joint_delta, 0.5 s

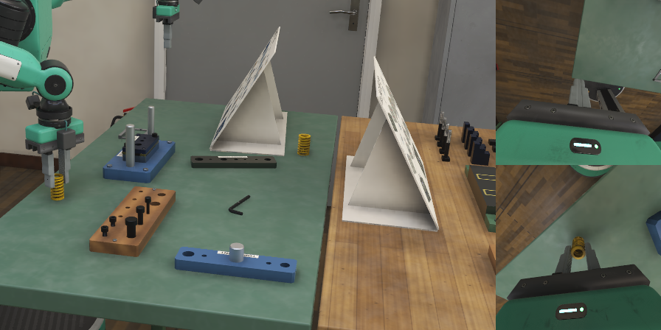R joints 70 124 -92 135 -95 68 57, 216 -544 44, 0 1 -100, 72 69 0, 26. L joints 99 59 -89 121 99 -95 46, 481 262 182, 0 0 -100, -29 -96 0, 0. Torso joints 618. Base. Camera 363 -1947 582, 16 93 -34, 99 -16 5

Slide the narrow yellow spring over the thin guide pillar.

R523498685509632652445474 L500499500498501499499500 B500500500
